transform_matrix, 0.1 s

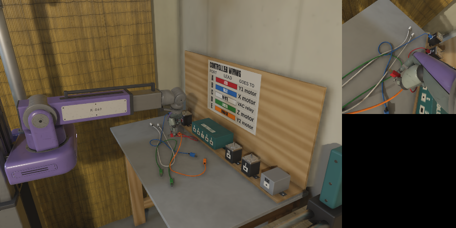R 630 123 91, -1 -31 -95, 3 95 -31, 0, tips 14 40 123, 16 63 122, 7 33 70, -8 29 64, -17 31 57. Base. Camera 253 -1021 716, 28 88 -39, 95 -32 -4
matrix: -0.999 0.030 -0.014 0.630 0.033 0.952 -0.305 0.123 0.004 -0.306 -0.952 0.091; gripper: 0.000; thumb: 0.014 0.040 0.123; index: 0.016 0.063 0.122; middle: 0.007 0.033 0.070; ring: -0.008 0.029 0.064; little: -0.017 0.031 0.057
base: 0.000 0.000 0.000

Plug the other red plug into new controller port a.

matrix: -0.944 0.273 -0.186 0.634 0.311 0.926 -0.215 0.130 0.113 -0.261 -0.959 0.093; thumb: 0.018 0.062 0.113; index: 0.019 0.043 0.116; middle: 0.007 0.032 0.070; ring: -0.008 0.029 0.063; little: -0.017 0.031 0.058
